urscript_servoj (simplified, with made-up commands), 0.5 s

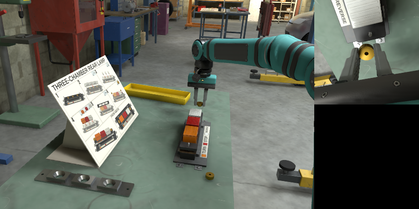R joints 77 8 93 0 80 37, 216 -654 97, 0 0 -100, 92 -40 0, 25. Camera 604 386 546, -18 -90 -39, -98 18 3
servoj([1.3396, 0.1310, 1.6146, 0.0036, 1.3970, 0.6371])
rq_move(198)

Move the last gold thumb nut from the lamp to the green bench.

servoj([1.4448, 0.1941, 1.6581, 0.0009, 1.2902, 0.5327])
rq_move(211)
